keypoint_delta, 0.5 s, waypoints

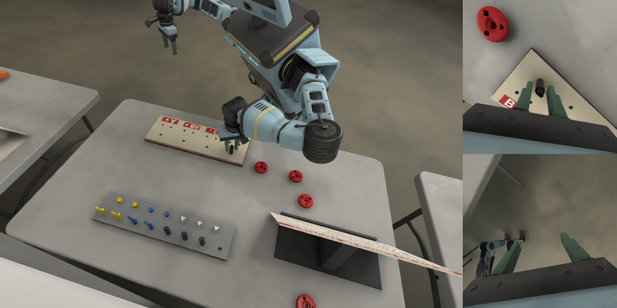R -284 606 1158, 0 100 0, -61 0 79, 80. L 41 728 605, 0 100 0, -97 0 -23, 28. Base. Camera 788, 4 79 62, 100 -6 0

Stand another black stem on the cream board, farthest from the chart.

R500500500 L501402502500501497499501498 B500500500
